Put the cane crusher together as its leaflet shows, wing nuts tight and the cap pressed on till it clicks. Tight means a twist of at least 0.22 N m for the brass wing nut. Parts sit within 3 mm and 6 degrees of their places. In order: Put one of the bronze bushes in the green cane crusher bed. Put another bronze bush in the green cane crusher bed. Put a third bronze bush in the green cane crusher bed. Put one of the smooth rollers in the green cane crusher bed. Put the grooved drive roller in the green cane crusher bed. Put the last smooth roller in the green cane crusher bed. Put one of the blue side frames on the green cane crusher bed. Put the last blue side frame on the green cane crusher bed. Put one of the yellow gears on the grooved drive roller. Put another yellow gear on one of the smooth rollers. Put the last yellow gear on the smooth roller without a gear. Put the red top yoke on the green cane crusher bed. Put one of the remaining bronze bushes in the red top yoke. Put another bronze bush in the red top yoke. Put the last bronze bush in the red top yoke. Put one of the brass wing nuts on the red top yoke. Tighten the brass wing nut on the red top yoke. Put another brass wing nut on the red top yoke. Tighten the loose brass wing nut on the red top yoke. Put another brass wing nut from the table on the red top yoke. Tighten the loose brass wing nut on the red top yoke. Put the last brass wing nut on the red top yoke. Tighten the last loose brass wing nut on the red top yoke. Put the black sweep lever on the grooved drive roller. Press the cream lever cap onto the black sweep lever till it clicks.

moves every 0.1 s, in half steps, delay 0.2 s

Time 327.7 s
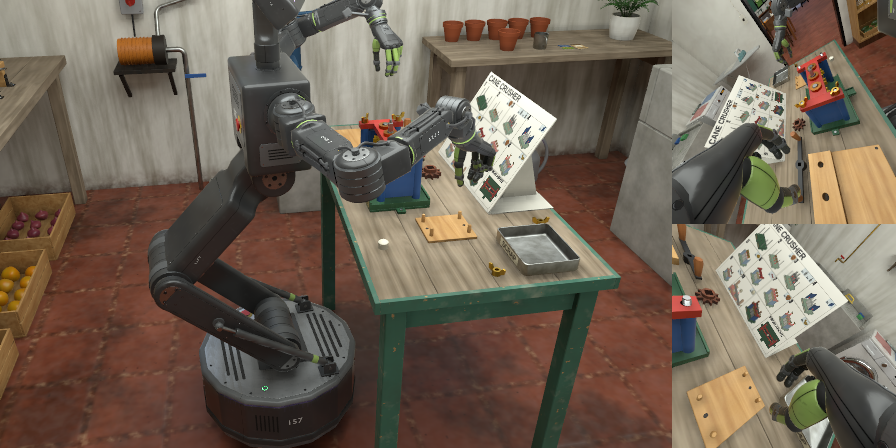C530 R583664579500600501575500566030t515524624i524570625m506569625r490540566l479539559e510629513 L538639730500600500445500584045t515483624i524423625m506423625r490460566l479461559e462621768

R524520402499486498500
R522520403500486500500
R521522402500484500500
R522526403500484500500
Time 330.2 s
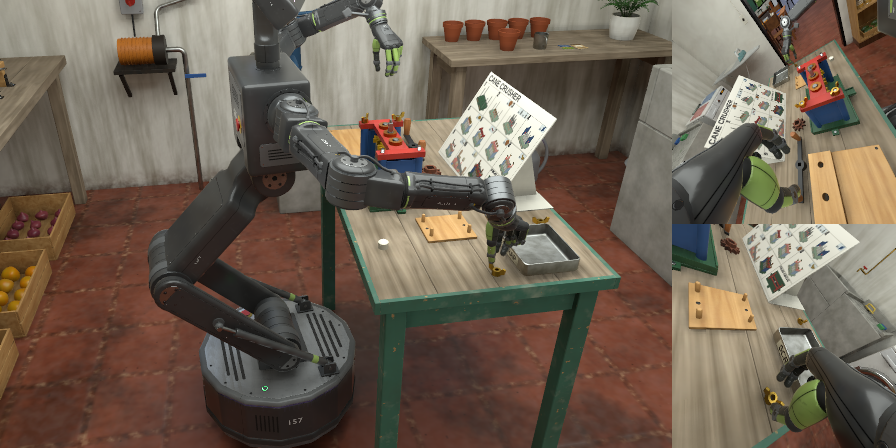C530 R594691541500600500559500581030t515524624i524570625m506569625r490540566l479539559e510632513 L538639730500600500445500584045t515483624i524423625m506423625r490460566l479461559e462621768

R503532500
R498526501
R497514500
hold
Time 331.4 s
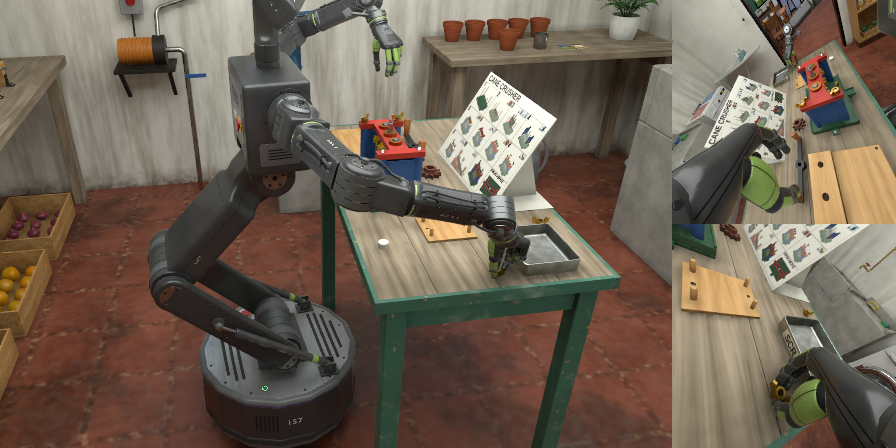C530 R596700541500600500559500581017t515531625i524564625m506562625r490540566l479539559e512634514 L538639730500600500445500584045t515483624i524423625m506423625r490460566l479461559e462621768

Rt500500499i500495500m500499500
R498498501t500502499i500499500
R498496501t501509497i499498499m500497498r500500499l500501499
R497492500t501516496i499496498m500494497r500500497l500500498
R497472500i499494498l501500497
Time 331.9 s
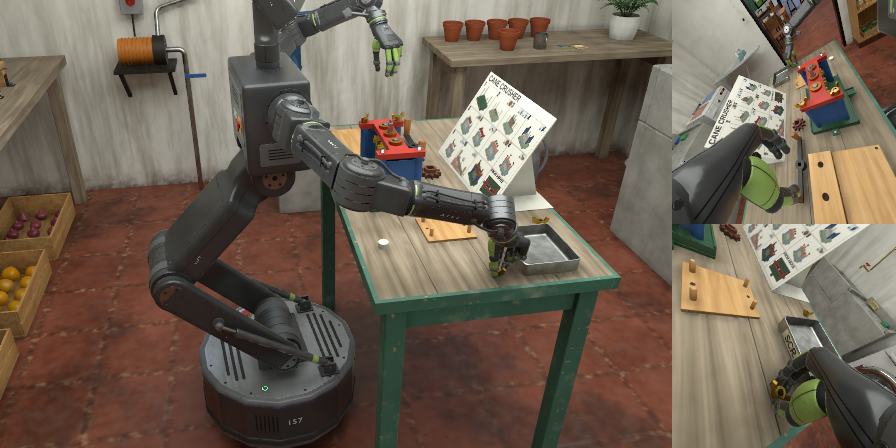C530 R596700541500600500559500581014t515531624i524561626m506559625r490540566l479539559e512634514 L538639730500600500445500584045t515483624i524423625m506423625r490460566l479461559e462621768

R498452501m499493497r500500497l501500497
R500444503t501513496i498493498r500500497
R498448501r500500497l500500497
R498468501r500500497l500500498
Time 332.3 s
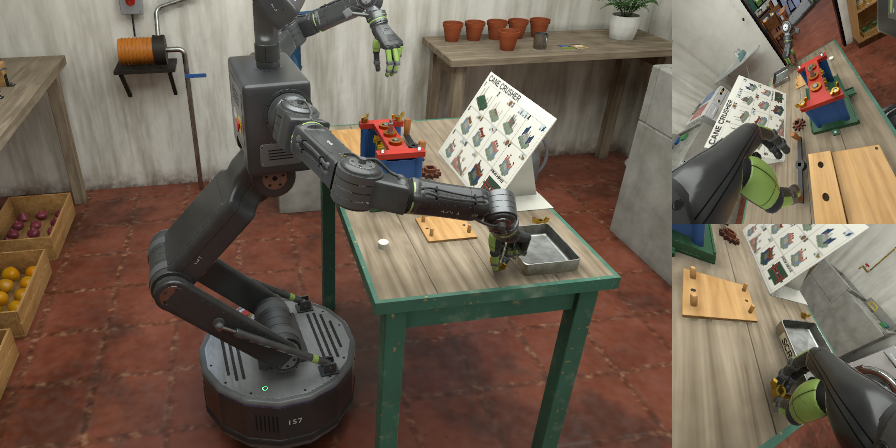C530 R596693541500600500559500581011t515534624i524562625m506559625r490540563l479539556e511632514 L538639730500600500445500584045t515483624i524423625m506423625r490460566l479461559e462621768

Rt501514495i499492497r500500497l500500498
R498496501r500501497l500501498
Rm500492497
R498494501l500501498
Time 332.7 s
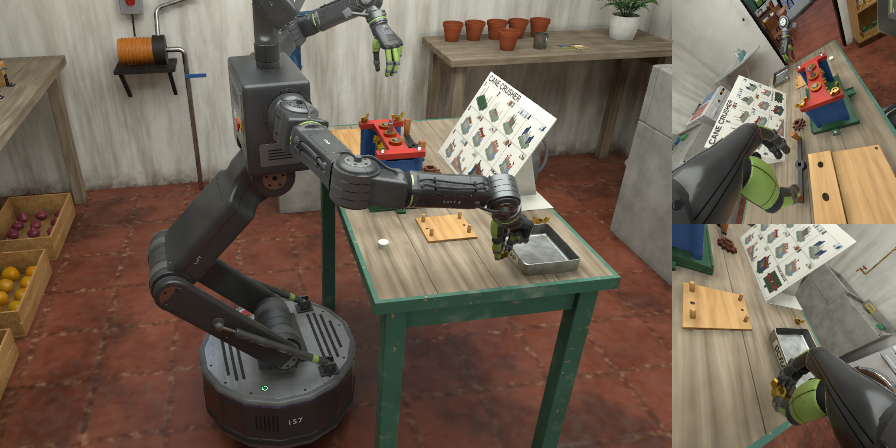C530 R596688541500600500559500581011t515534624i523562625m506559625r491540559l479539554e510632513 L538639730500600500445500584045t515483624i524423625m506423625r490460566l479461559e462621768

R495480506r499501498l500501499
R486464515500494500500
R467458540500484500500
R448462564500474500500r500502499l500501499
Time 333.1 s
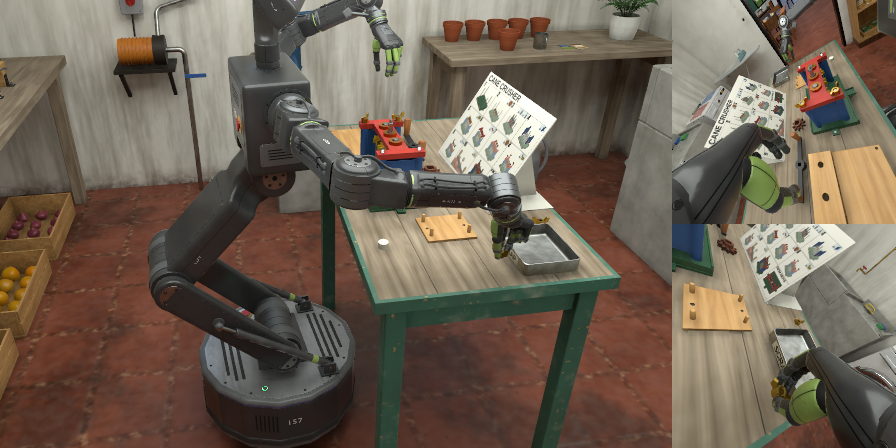C530 R595686542500600500559500581011t515534624i524561625m506559625r490541557l479541552e509631513 L539639730500600500445500584045t515483624i524423625m506423625r490460566l479461559e462621768

R436462578500468500500
R435462579500466500500
R434462582501466502500
R436462581501466502500
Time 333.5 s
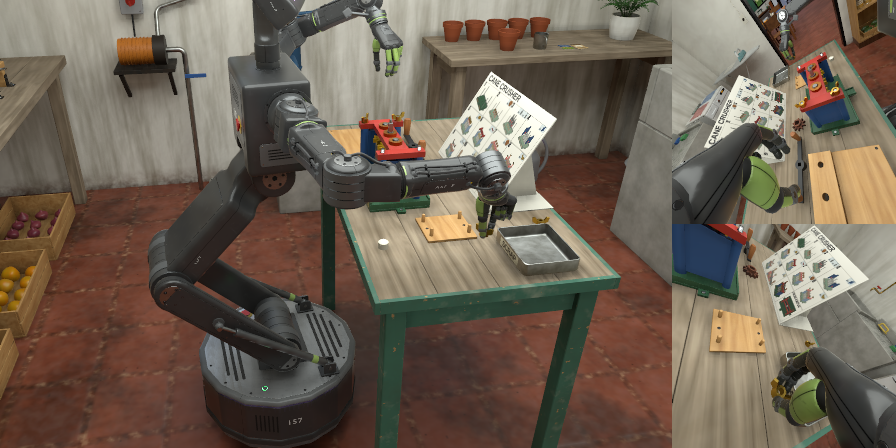C530 R584678555500600499541500591011t515534624i524561625m506559625r490543556l478542551e505630511 L538639730500600500445500584045t515483624i524423625m506423625r490460566l479461559e462621768

R436462581501466502500
R434462582501466502500
R434460582501466502500
R437462580503468500500
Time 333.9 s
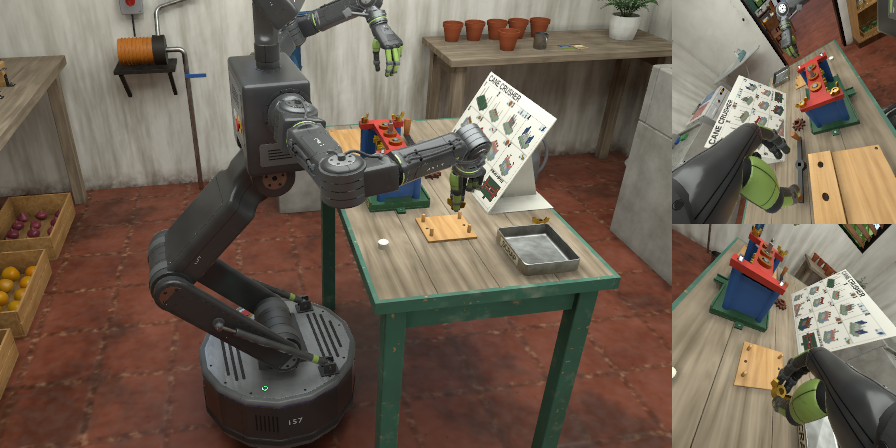C530 R570670573500600499517501599011t515534624i524561625m506559625r490543556l478542551e506630511 L538639730500600500445500584045t515483624i524423625m506423625r490460566l479461559e462620768

R436464581503468500500
R436462581501466502500
R436462581500466500500e548490524 Le500502500
R436462581500466500500
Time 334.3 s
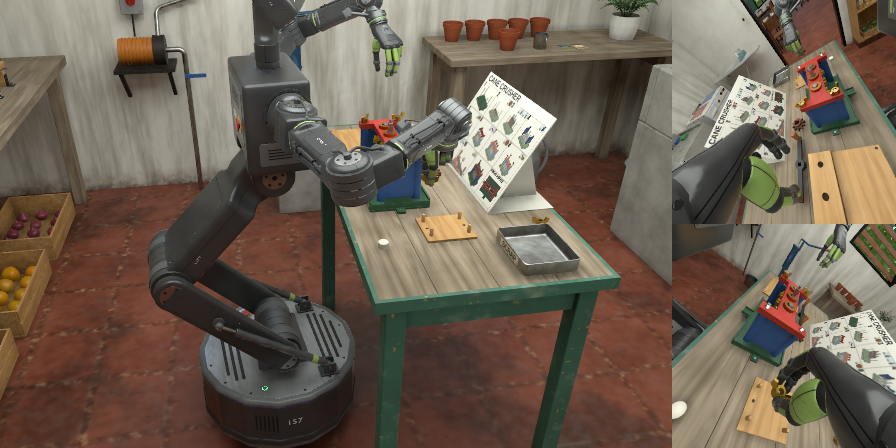C530 R556662590500600500492500600011t515534624i524561625m506559625r490543556l478542551e512630514 L538639730500600500445500584045t515483624i524423625m506423625r490460566l479461559e462620768

R436462581501468502500
R436464581501468502500
R439466576501468502500
R445472566501470502500e561482554
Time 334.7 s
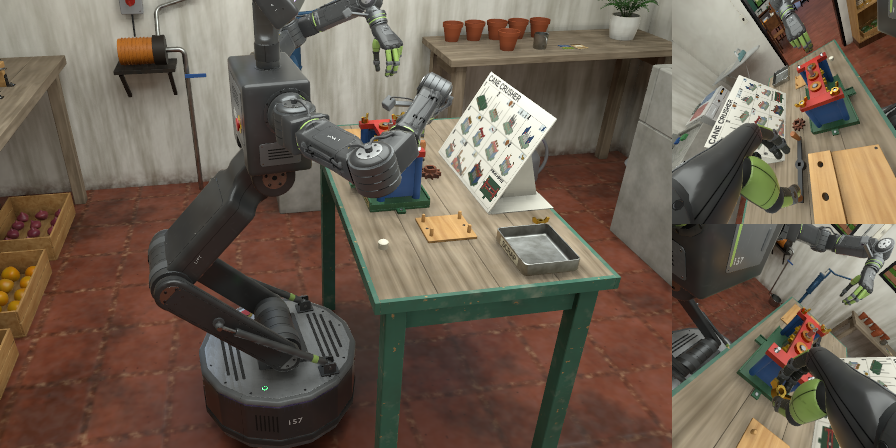C530 R542654608500600499467501594011t515534624i524561625m506559625r490543556l478542551e526627523 L538639730500600500445500584045t515483624i524423625m506423625r490460566l479461559e462621768

R462496543501480502500e536490535
R480518520502492499500e511498512
R494516505e500502500
R499504498e499502498
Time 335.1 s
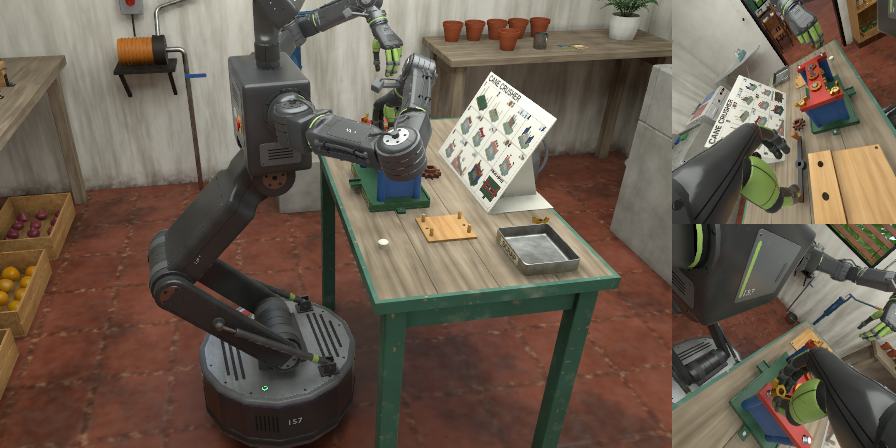C530 R532652620500600499450501587011t515534624i524561625m506559625r490543556l478542551e534625531 L538639730500600500445500584045t515483624i524423625m506423625r490460566l479461559e462621768

R499500498
hold
hold
hold
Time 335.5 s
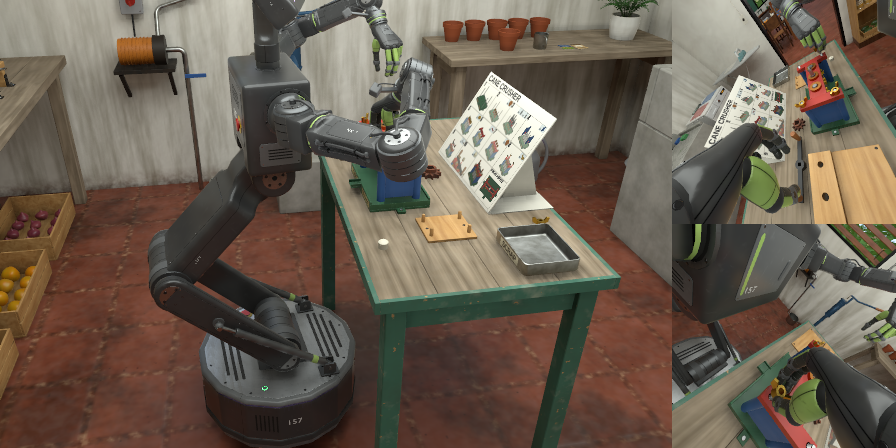C530 R532653621500600500450500587011t515534624i524561625m506559625r490543556l478542551e534625531 L538639730500600500445500584045t515483624i524423625m506423625r490460566l479461559e462621768

R498500497
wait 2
R498498497
hold
R499498498
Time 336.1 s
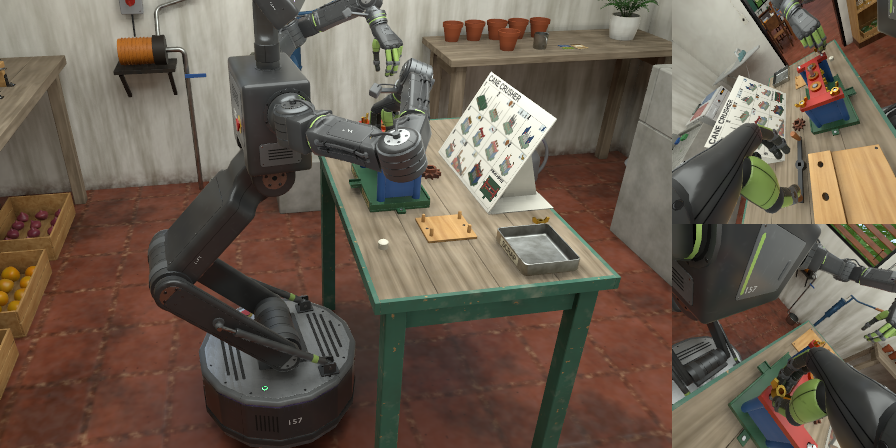C530 R532653621500600500450500587011t515534624i524561625m506559625r490543556l478542551e534625530 L538639730500600500445500584045t515483624i524423625m506423625r490460566l479461559e462621768

R500500500t500514496m500492496
R503502498
R503506498
R502510499
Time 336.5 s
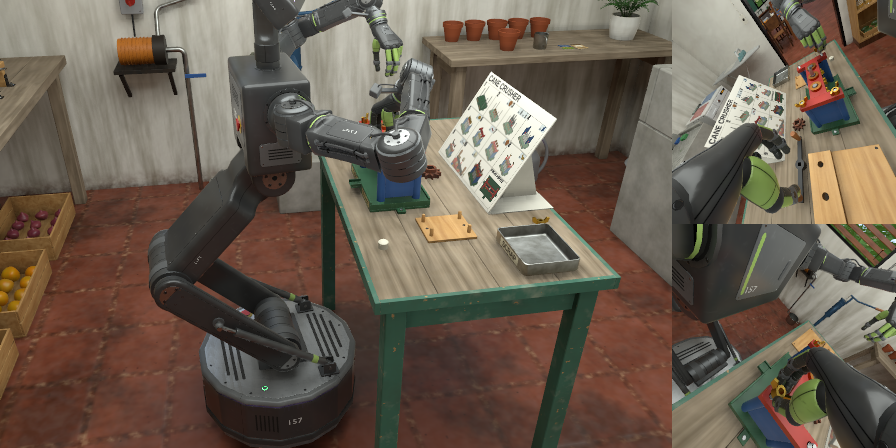C530 R532654621500600500450500587011t515534624i524561625m506559625r490543556l478542551e534625530 L538639730500600500445500584045t515483624i524423625m506423625r490460566l479461559e462621768

R499512498
R499510498
R497506500
hold
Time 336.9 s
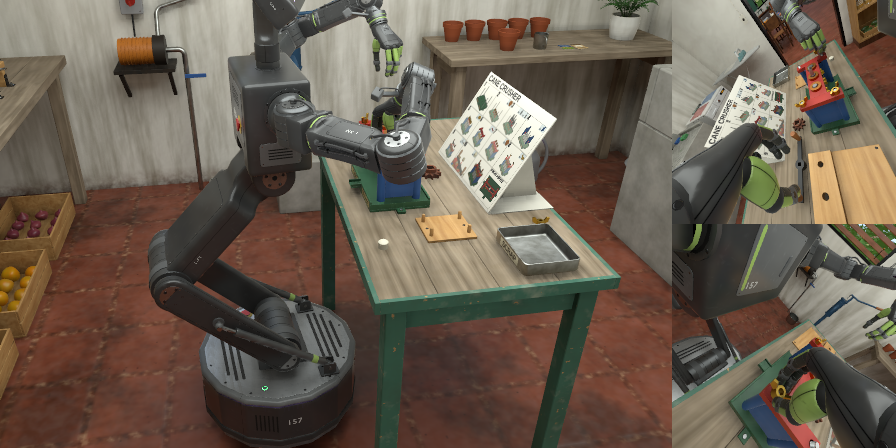C530 R533656620500600500451500587011t514534624i524561625m506559625r490543556l478542551e534626530 L538639730500600500445500584045t515483624i524423625m506423625r490460566l479461559e462621768

R498500497
hold
hold
Rt501507498i499496499m500496498
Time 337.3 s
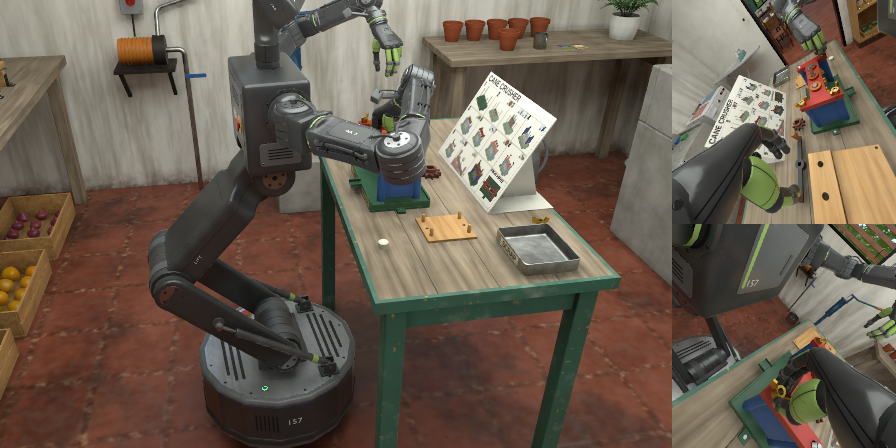C530 R533657621500600500450500587012t514534624i524561625m506559625r490543556l478542551e534626530 L538639730500600500445500584045t515483624i524423625m506423625r490460566l479461559e462621768

Rt501500500i500500501m500499500
Rt500498500i500502500m500502500
Rt500496500i500504500m500504500
Rt500489500i500511500m500512500r500499502l500499501
R499500498t500484500i500517500m500518500r500497504l501498505
Rt500488500i500510500m500514500r500499505l500499504 L499498498
Rm500506500r500499503l501498504
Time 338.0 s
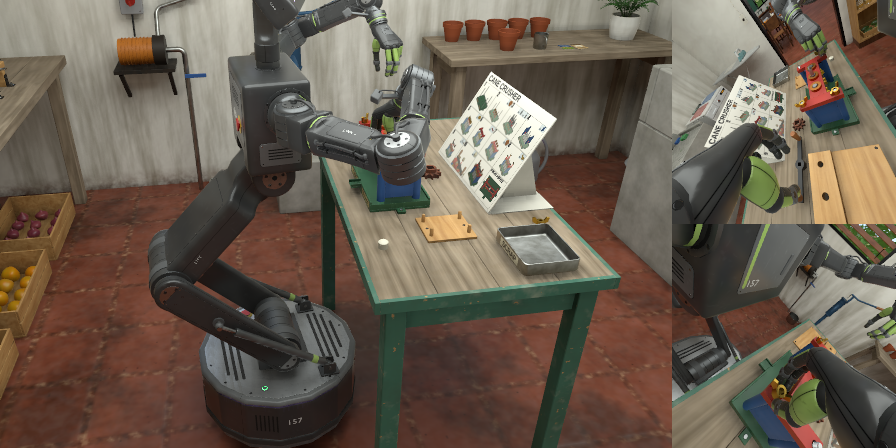C530 R532657620500600500450500587026t514527625i524569626m506567625r490543557l478541551e534627530 L538639730500600500445500584045t515483624i524423625m506423625r490460566l479461559e462621768

Rt501498500r500501504l500499504
Rl501499504
R496494501r500501503
R490488507r500500502
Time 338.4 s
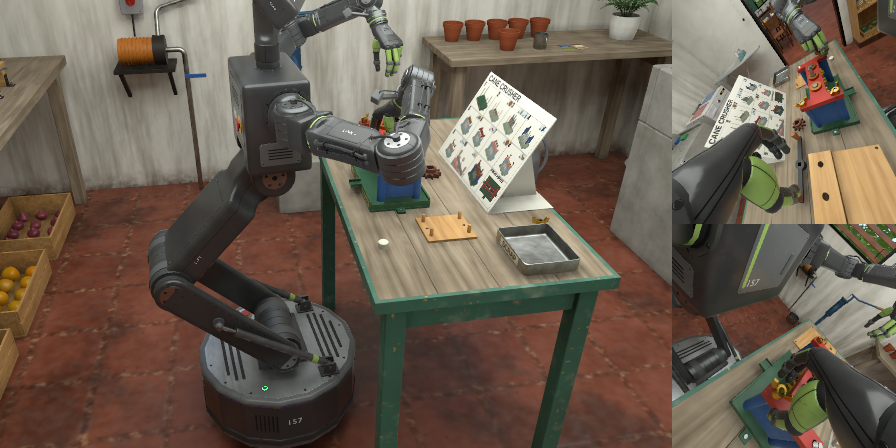C530 R533657620500600500450500587044t515517625i524576625m506577625r490541562l478539557e534627530 L539639730500600500445500584045t515483624i524423625m506423625r490460566l479461559e462621768

R479488508l500500501
R461494504r500499501
R454498509r500499501
R460498527
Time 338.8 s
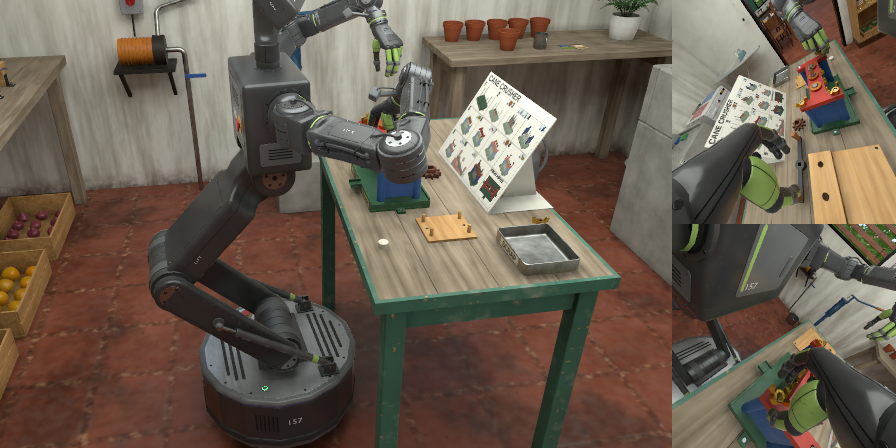C530 R530655622500600500450500587045t515517625i524576625m506577625r490542565l479539559e534626530 L539639730500600500445500584045t515483624i524423625m506423625r490460566l479461559e462621768

R481498542r500499501
R506500548t500502500
R527500540t500504500
R543500520t497505499
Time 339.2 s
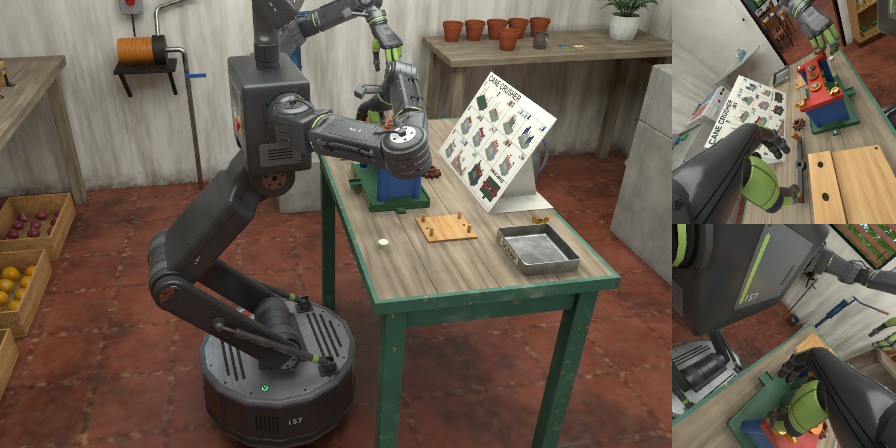C530 R523655628500600500450500587048t516513625i524576625m506577625r490540566l479539559e540624537 L538639730500600500445500584045t515483624i524423625m506423625r490460566l479461559e462621768

R546500495t495505499e498500497
R540500470t493502499
R522500453t494499500
R496500448t496497500
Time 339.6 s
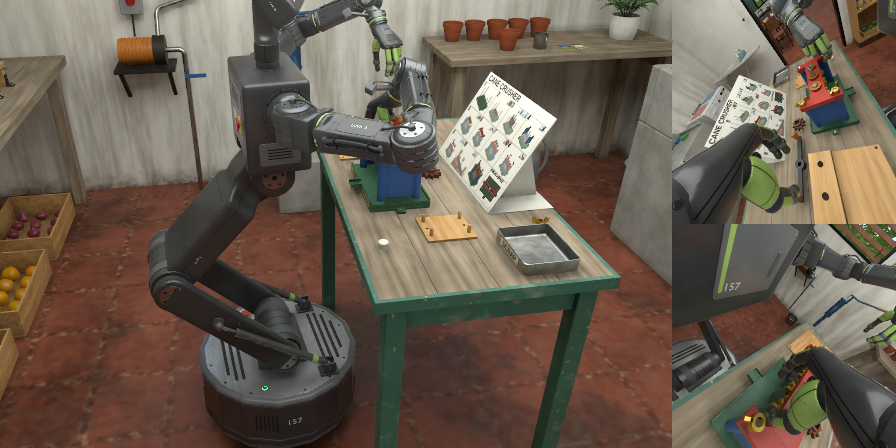C530 R532655631500600500451500587040t517521624i524576625m506577625r490540566l479539559e541625538 L538639730500600500445500584045t515483624i524423625m506423625r490460566l479461559e462621768

R470498457t499495501
R454498475t501495501
R450498500t503495501
R458498524t505497500
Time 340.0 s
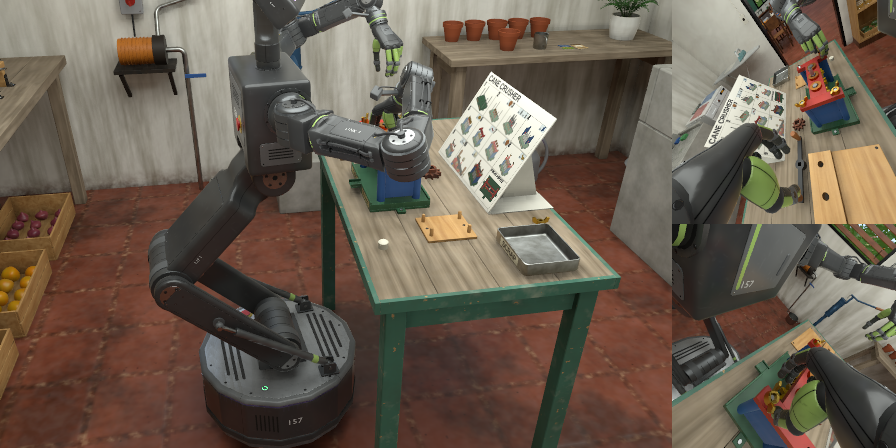C530 R530656622501600500450500587042t510520624i524576625m506577625r490540566l479539559e534626530 L538639730500600500445500584045t515483624i524423625m506423625r490460566l479461559e462621768

R477500542t506500500
R500500550t506503500
R523498540t504506500
R542498523t499508500e516498521
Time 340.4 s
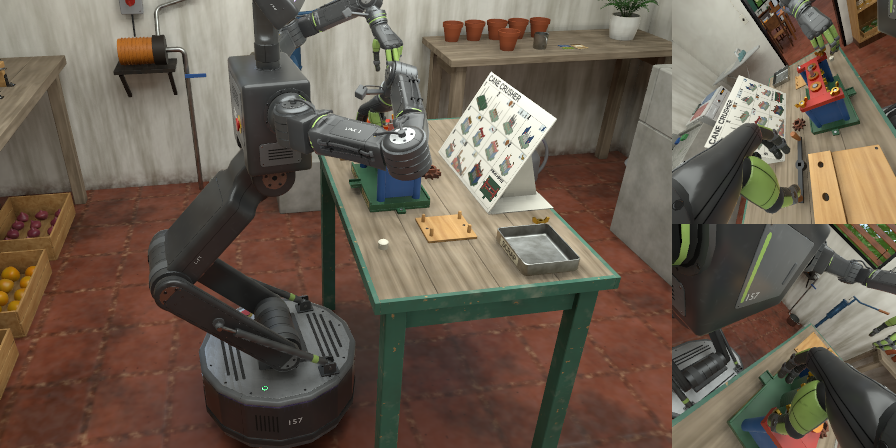C530 R523656628500600500450500587051t515510625i524576625m506577625r490540566l479539559e540625537 L539639730500600500445500584045t515483624i524423625m506423625r490460566l479461559e462621768

R548500501t496507499e501500502
R545500476t493504500e487504482
R528500457t491500500
R503500448t491496500
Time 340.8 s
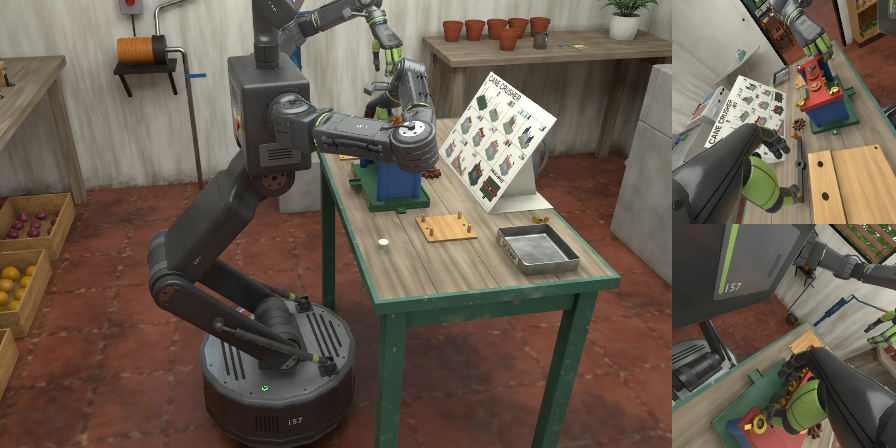C530 R531656631500600500451500587040t521522624i524576625m506577625r490540566l479539559e541625538 L538639730500600500445500584045t515483624i524423625m506423625r490460566l479461559e462621768

R478500454t495494500
R457500470t499493500
R451500494t502494501
R454498522t504495501
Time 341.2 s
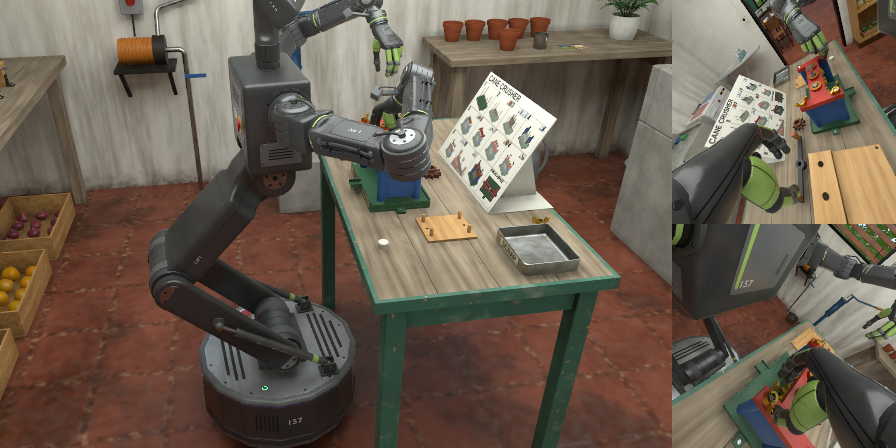C530 R531656622500600500450500587041t510521623i524576625m506576625r490540566l479539559e534626530 L539639730500600500445500584045t515483624i524423625m506423625r490460566l479461559e462621768

R473498540t506499501
R496500548t506502500
R520500543t505506500
R539498528t500508500e519496526
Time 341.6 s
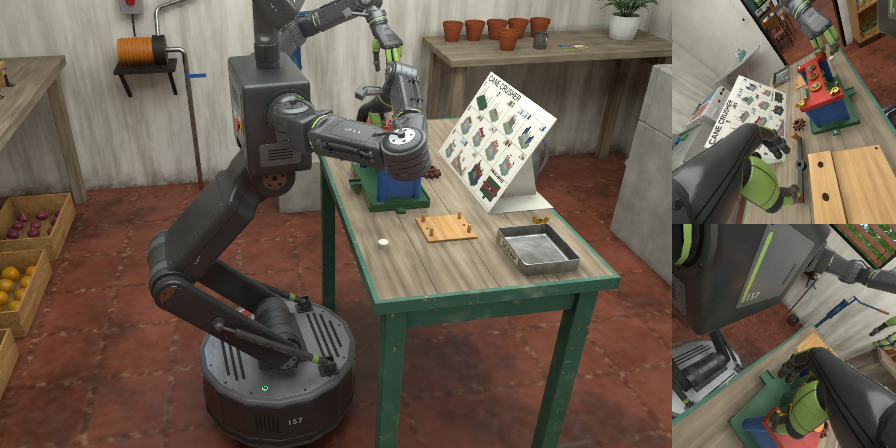C530 R523656627500600500450500587051t514510625i524576625m506577625r490540566l479539559e540625536 L538639730500600500445500584045t515483624i524423625m506423625r490460566l479461559e462621768

R550498507t494509500
R548500481t492505500
R533502460t490501500
R509502448t491496500
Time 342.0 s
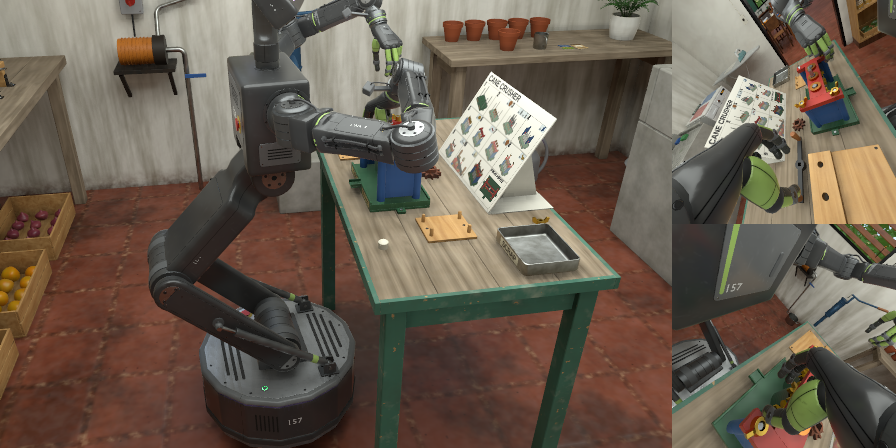C530 R531656631500600500451500587040t522522624i524576625m506577625r490540566l479539559e541625538 L538639730501600500445500584045t515483624i524423625m506423625r490460566l479461559e462621768

R481500452t494494500
R458498467t498493500
R451498492t501494500
R453498518t504496500
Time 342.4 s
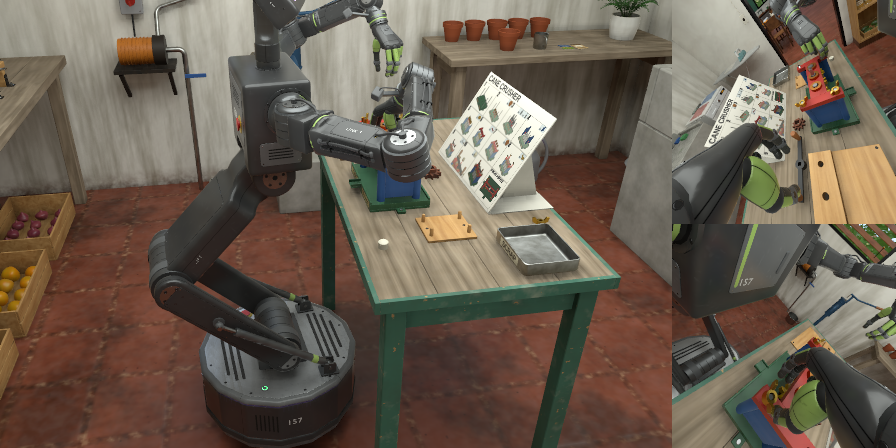C530 R531657622500600500450500587041t510521624i524576625m506576625r490540566l479539559e534627531 L539639730500600500445500584045t515483624i524423625m506423625r490460566l479461559e462621768

R470498537t506499501
R492498549t507502501e536486545
R516500545t506505500
R537500532t501508500
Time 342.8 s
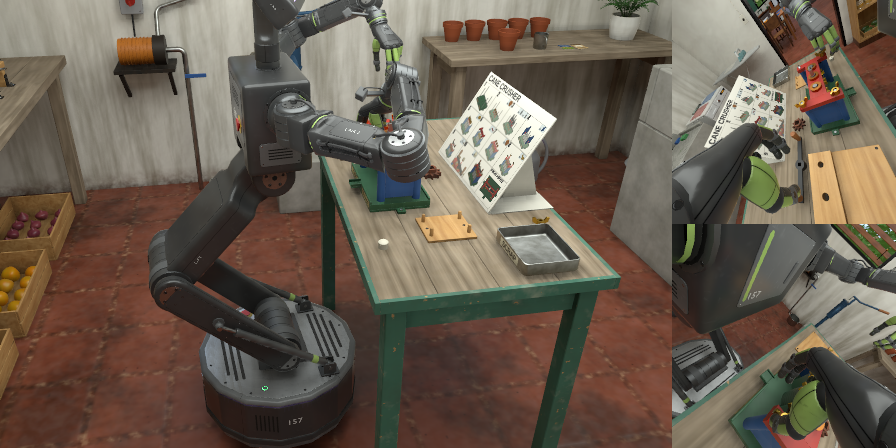C530 R523657627500600500450500587051t513510624i524576625m506577625r490540566l479539559e539625536 L539639730500600500445500584045t515483624i524423625m506423625r490460566l479461559e462621768

R548500511t495509499
R551500484t493506500
R535500464t491501500
R513500450t491496500
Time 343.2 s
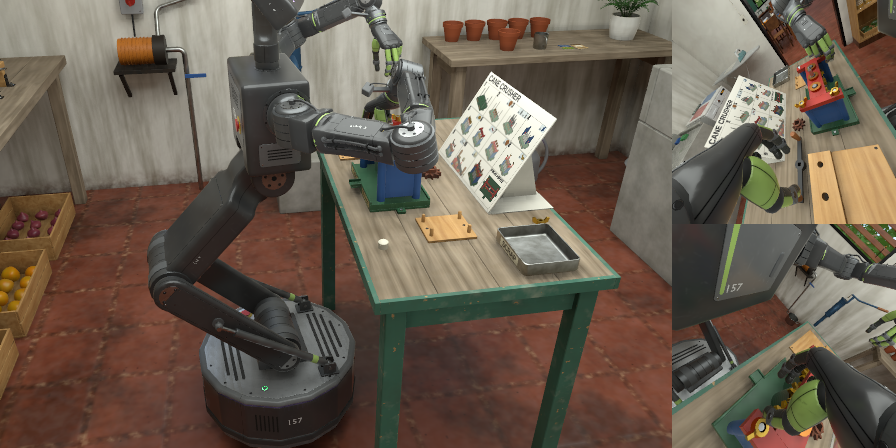C530 R530657632500600500451500587040t522521624i524576625m506577625r490540566l479539559e541626539 L538639730500600500445500584045t515483624i524423625m506423625r490460566l479461559e462621768

R486502451t493493500
R462500463t497493500
R452498486t500493501
R452498513t503495501e505486506
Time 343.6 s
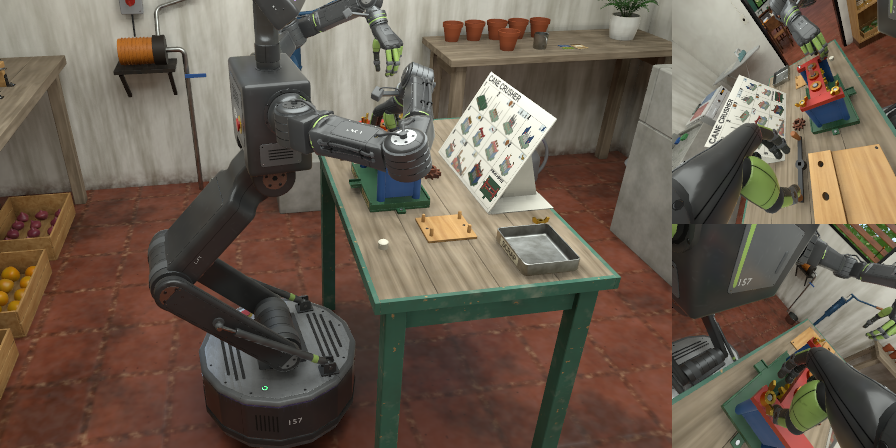C530 R531657623500600500450500587041t510521623i524576625m506576625r490540566l479539559e535627531 L539639730500600500445500584045t515483624i524423625m506423625r490460566l479461559e462621768

R468498534t505498501e524486525
R489500546t507502501
R507500542t506505500
R519498528t502509500
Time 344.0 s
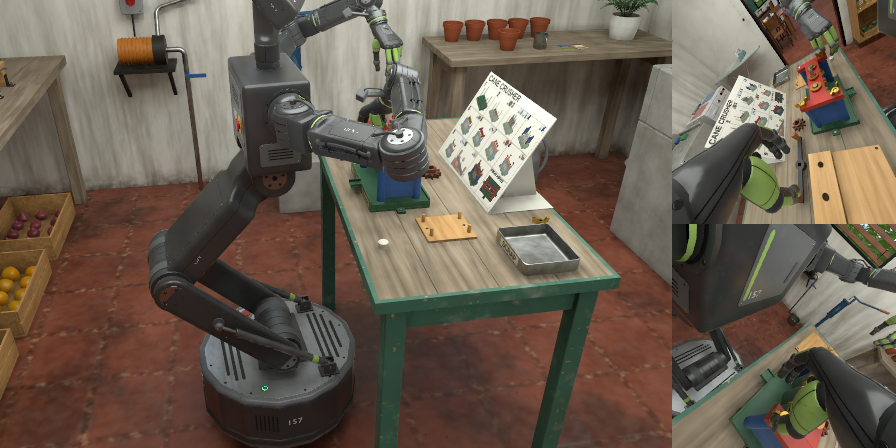C530 R523657626500600500450500587052t512510624i524576625m506576625r490540566l479539559e539625535 L538639730500600500445500584045t515483624i524423625m506423625r490460566l479461559e462621768

R519498516t497511499
Rt493513499
Rt492513499
Rt491514499
